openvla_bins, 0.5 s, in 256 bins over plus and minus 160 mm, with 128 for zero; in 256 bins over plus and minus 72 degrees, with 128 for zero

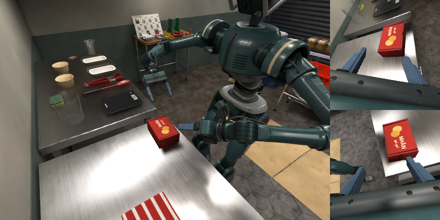R -20 -67 888, 34 93 -13, -90 28 -35, 90. L 92 72 673, -68 4 73, 71 24 66, 80. Base. Camera 606, 0 -80 -60

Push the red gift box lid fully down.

127 126 129 128 128 128 208 128 128 128 128 128 128 185 128 128 128
